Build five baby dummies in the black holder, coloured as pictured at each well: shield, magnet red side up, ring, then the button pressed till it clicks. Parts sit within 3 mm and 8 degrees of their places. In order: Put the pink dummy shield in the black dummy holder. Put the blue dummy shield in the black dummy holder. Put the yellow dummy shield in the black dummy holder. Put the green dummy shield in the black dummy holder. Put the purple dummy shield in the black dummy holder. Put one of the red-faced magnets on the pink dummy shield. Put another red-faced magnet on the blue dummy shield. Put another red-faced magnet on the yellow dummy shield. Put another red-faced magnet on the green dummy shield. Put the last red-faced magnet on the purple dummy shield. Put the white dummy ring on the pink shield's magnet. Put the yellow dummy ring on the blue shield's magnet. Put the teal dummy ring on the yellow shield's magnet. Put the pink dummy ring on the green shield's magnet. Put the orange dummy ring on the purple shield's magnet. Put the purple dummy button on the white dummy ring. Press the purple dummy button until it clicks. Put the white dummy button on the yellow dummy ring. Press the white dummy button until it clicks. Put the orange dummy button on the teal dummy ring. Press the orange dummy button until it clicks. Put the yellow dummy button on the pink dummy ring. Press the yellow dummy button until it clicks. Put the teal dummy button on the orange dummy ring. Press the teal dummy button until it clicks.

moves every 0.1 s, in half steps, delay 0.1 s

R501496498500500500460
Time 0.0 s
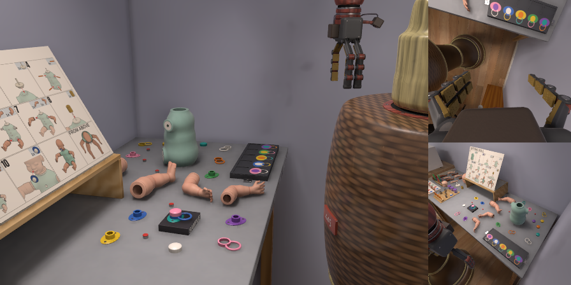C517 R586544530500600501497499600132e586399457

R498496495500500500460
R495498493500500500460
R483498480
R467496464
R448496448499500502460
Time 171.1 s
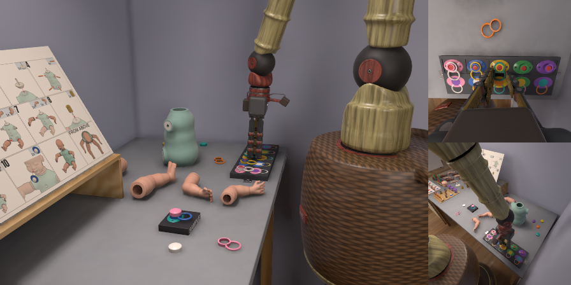C517 R528600557497600500521500598031e566438521

hold
hold
hold
hold
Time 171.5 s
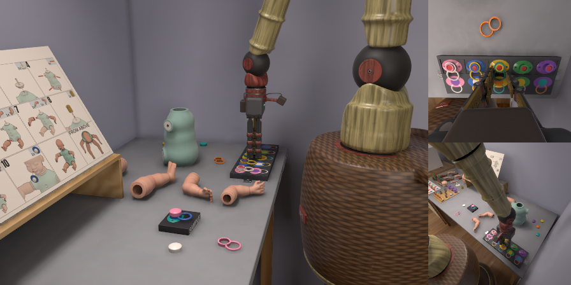C517 R529600557500600500521500598031e563439522

hold
R501496498500500500510
R501496498500500500507
hold
hold
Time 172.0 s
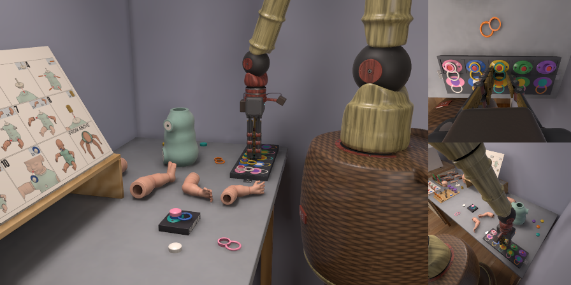C517 R528600557500600500521500598031e563439522

hold
hold
hold
hold
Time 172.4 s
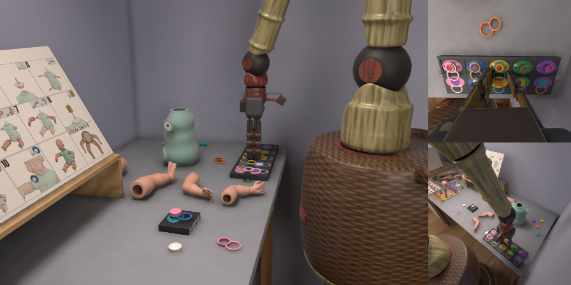C517 R528600557500600500521500598039e563439522

R503488499
R502474496500500500509
R501450489
R499432475
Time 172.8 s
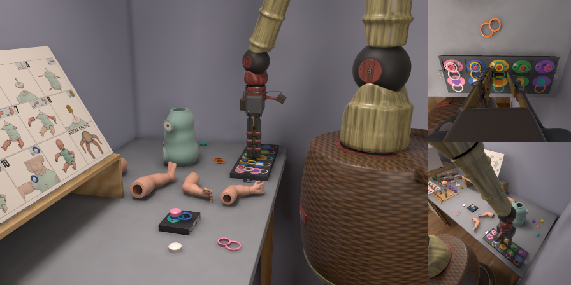C517 R528598557500600500521500598039e565437520

R495434451500504500500
R488448428500506500500
R484470410500506500500
R483486398498508499500
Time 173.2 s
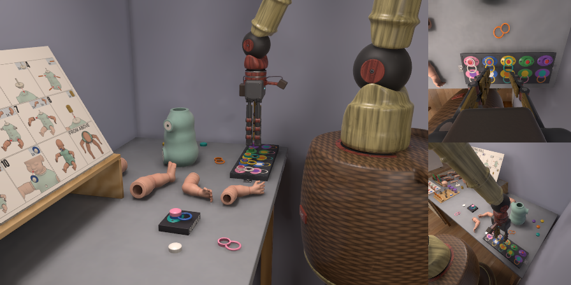C517 R527585548500600501523499597048e573430508

R483496394498508499500
R483500394497508501500
R484500392497508501500
R484500392497510501500
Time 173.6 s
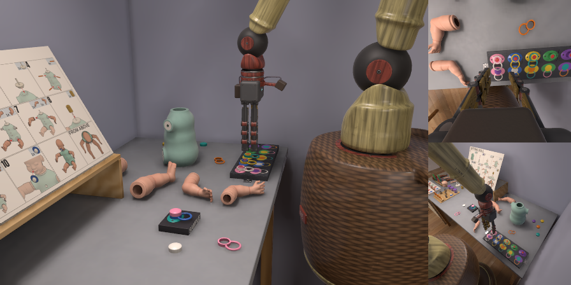C517 R523583528500600502528498596048e575428499

R481498393497510501500
R484498392496508500500
R483500394496508500500
R483500394497508501500
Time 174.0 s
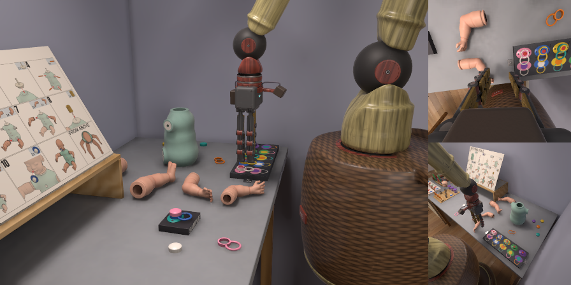C517 R518583502500600502535498594048e576428492

R483500394497508501500
R483498394496508500500
R483498394496508500500
R483500394496510500500
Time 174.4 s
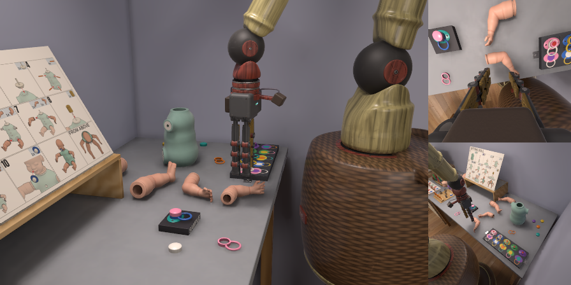C517 R514584482500600502540498592048e572428486

R480504395497510501500
R482510396497508501500
R482522396496508500500
R482534400496508500500
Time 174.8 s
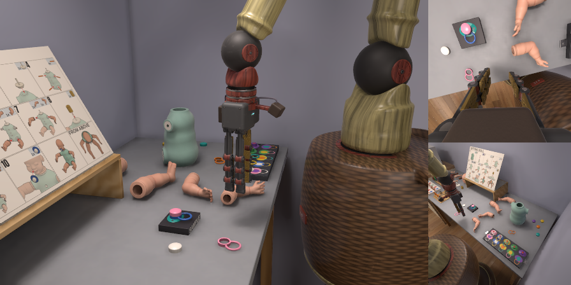C517 R509585456500600502546498589048e566431477

R484542405497508501500
R487544413497508501500
R489536435
R494526457496504500500
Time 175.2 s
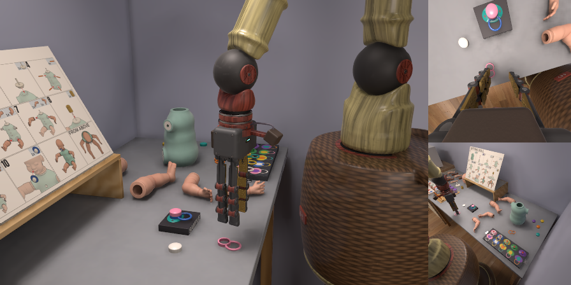C517 R505593435500600502552499586048e556437465

R499514479
R500506496
hold
hold
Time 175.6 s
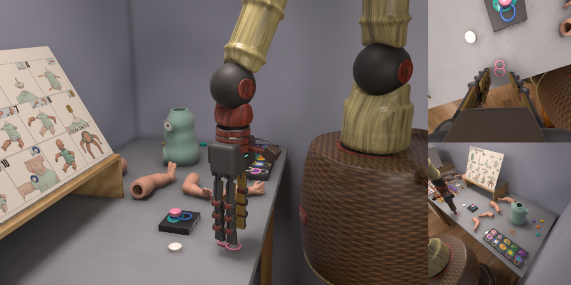C517 R504597429500600500553500585048e552440461

R502498501500500500500
hold
hold
hold
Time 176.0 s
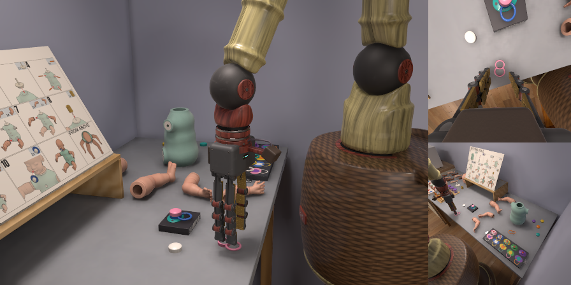C517 R504598429500600500553500585048e552441460

hold
hold
R502496505
hold
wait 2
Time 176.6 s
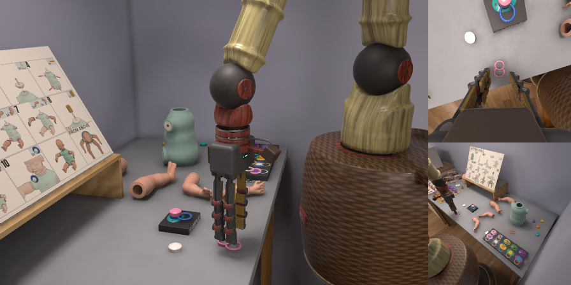C517 R504598430500600500553500585048e552440461

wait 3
R502504501
R502512501
R502520501500502500500
R502524501
R502522501
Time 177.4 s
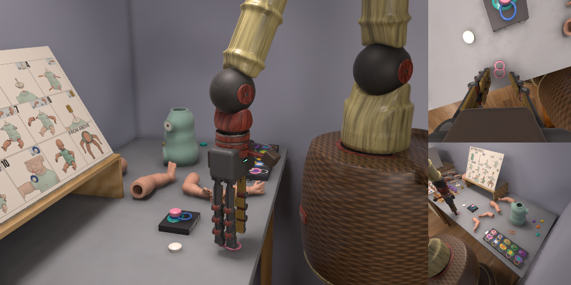C517 R504600430500600500553500584048e550442459

R501516503499500502478
R503508504
hold
hold
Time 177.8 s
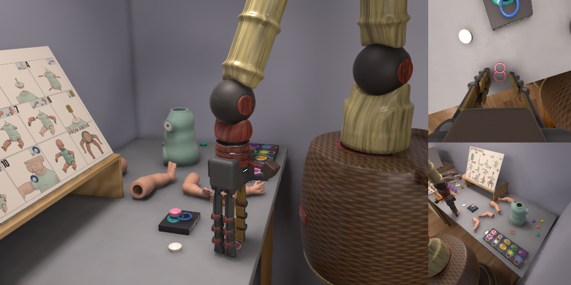C517 R504605429500600500554500584048e548444458

hold
hold
hold
hold
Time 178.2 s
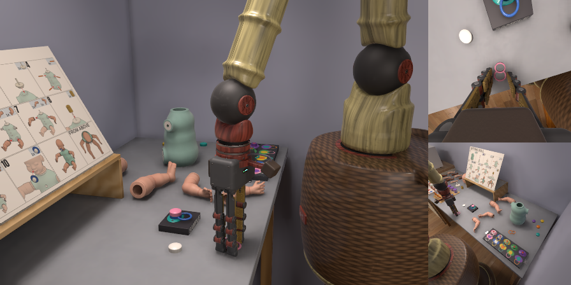C517 R504605429499600500554500584033e548444458

hold
R503490504
R503476504
R502446510
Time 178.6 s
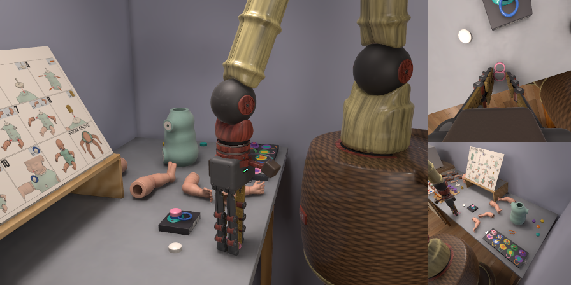C517 R504604430500600500554500584031e548444458

R507422523
R512416548500498500500
R517426570502494501500
R519448589502492501500
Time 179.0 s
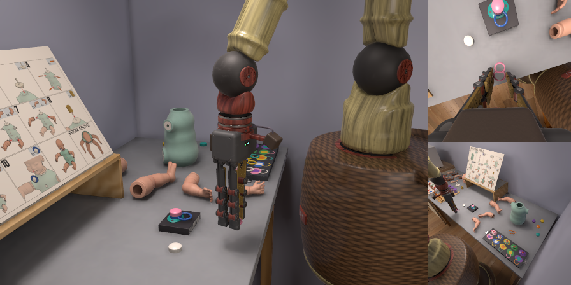C517 R505591435499600500553501585031e558436466

R520470601504492502500
R522488606504492502500
R524494607504492502500
R525498608504492502500
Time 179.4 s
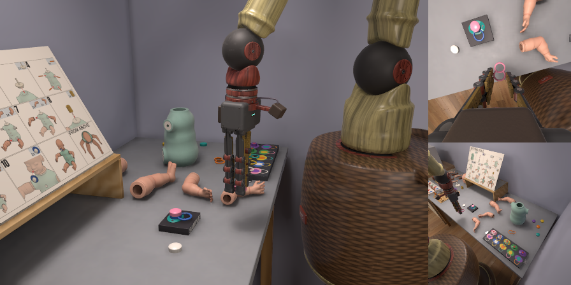C517 R509583455498600500548501588031e568430478

R524498610504492502500
R524498610504492502500
R523498609505492503500
R524498607505492503500
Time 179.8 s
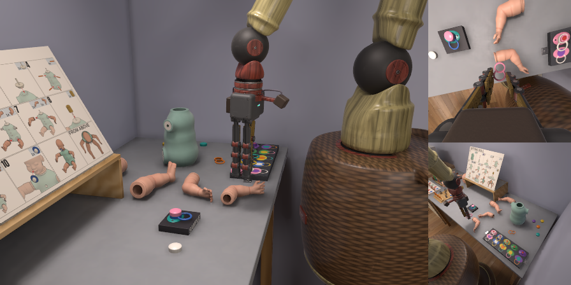C517 R513583475496600500544502590031e575428486

R524500607504492502500
R523498609504492502500
R524498610505492503500
R524498610505492503500
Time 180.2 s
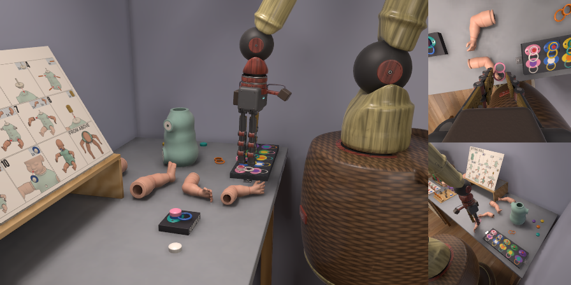C517 R518583498494600500538502592031e580427492

R524498607504492502500
R523498609504492502500
R523500609504492502500
R523500609504492502500
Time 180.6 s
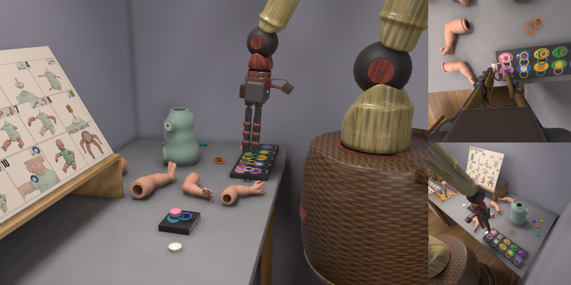C517 R523583524492600501532502595031e580427497

R524498607504492502500
R523500609505492503500
R524508607505492503500
R523522604504494502500
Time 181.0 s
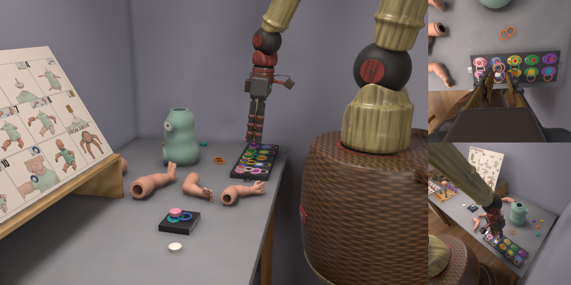C517 R527583544490599501527502596031e579429505

R522534597503494499500
R517542579504494500500
R513544555504496502500
R510536529
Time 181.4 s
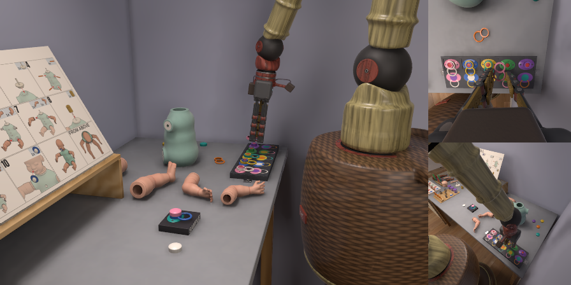C517 R532590567488599501521501598031e574434519

R505526512
R504514502503498499500
R503506499
hold
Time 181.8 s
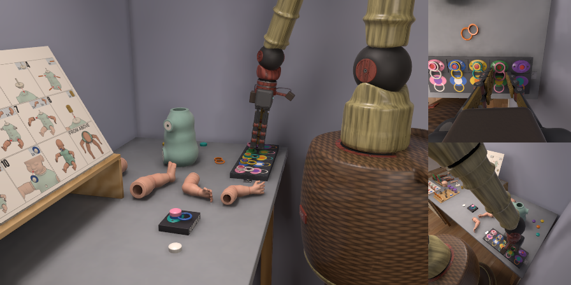C517 R533597572488599502520500598031e571438525

hold
hold
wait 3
R501498494
hold
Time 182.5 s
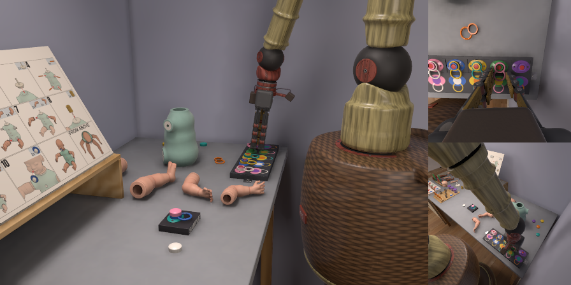C517 R533597572488599503520500598031e571439525

hold
hold
hold
hold
hold
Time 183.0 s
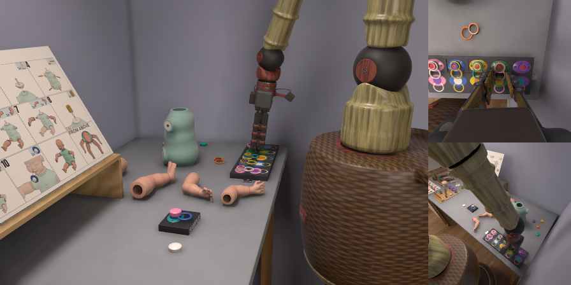C517 R533597571488599503520500598031e571438525

R504498497
R505502498
R504504500
R503506499
R501506498498500495500
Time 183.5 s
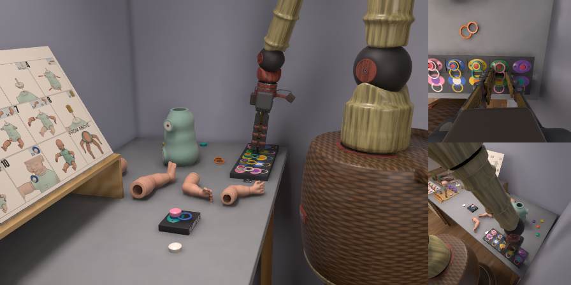C517 R533598571488599503520500598031e571439526

R501506498498500490500
R499506497496500485500
R499506497497500483500
R500502500499500488500
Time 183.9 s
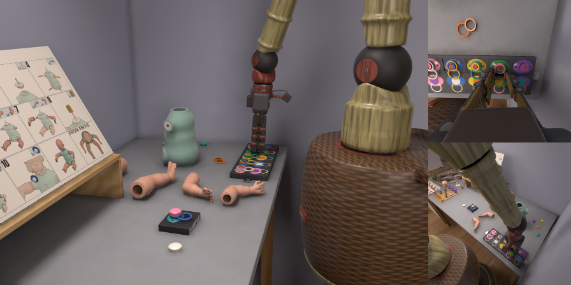C517 R533599571495600501520500598031e567440528

hold
hold
R504496497
R503492499
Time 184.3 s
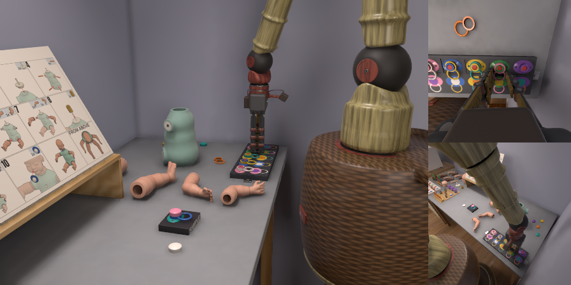C517 R533600571500600500520500598031e565441529

R501488498
R501488498
R502490496
R502490496
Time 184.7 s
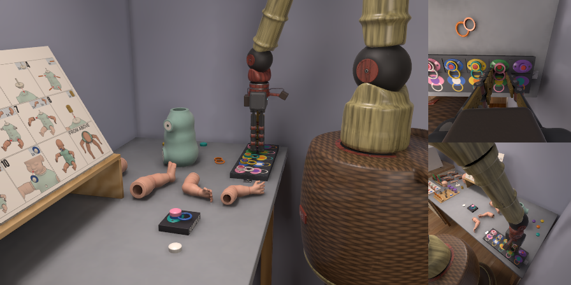C517 R533599572500600500520500598031e566440528

hold
R503494499
hold
hold
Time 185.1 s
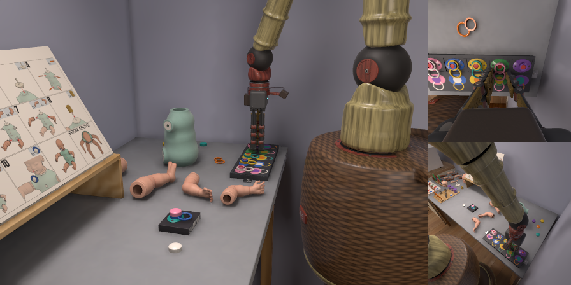C517 R533598571500600500520500598031e566439528

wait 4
R512498495
R524498492
R537496487
R545496484
